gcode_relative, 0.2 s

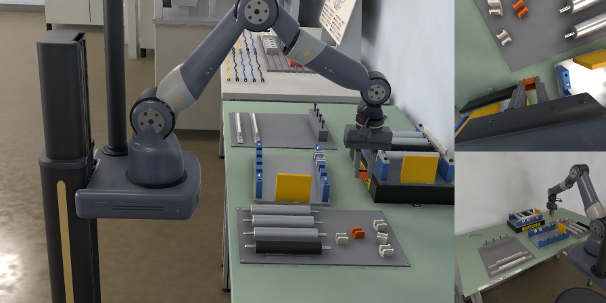R 588 -60 102, 0 0 -100, -100 9 0, 22. Base. Camera 181 -1448 756, 4 92 -40, 100 -3 4

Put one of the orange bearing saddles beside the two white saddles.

G91 G1 X-20.9 Y38.9 Z1.3 A0.0 B0.0 C0.0 S0.4
